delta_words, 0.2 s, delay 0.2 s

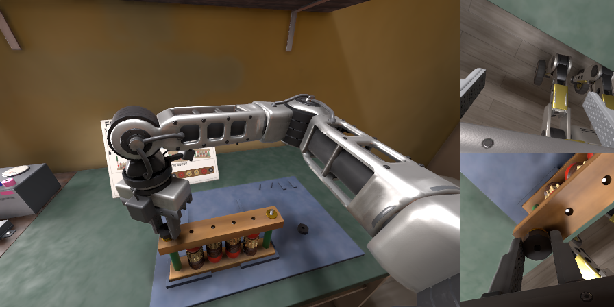R -127 300 212, 0 100 0, 96 0 -28, 29. L -366 200 -6, 0 100 0, 88 0 48, 110. Base. Camera 1216, 0 51 86, 100 0 0

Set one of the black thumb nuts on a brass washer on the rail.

R right 0 close 7 L right 0 B500500500
